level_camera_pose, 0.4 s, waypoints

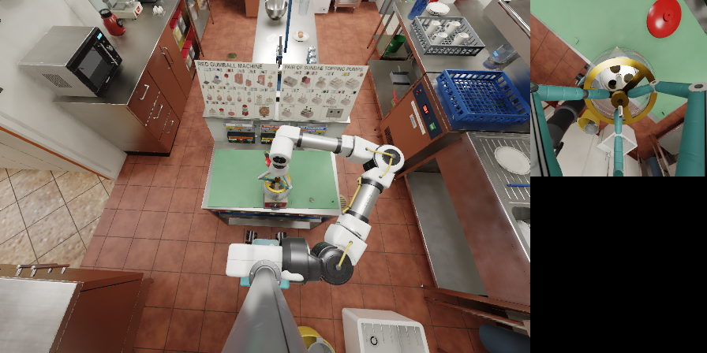R 58 836 337, 1 100 0, 98 -1 18, 34, tips 0 -23 168, 21 12 168, -21 11 167. Base. Camera 2026, 0 92 40, 100 0 0
R514709334501600500598499518034t500500500i500500500m500500500 B500500500

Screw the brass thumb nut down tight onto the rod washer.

R515709334500600501523499597034m500499500
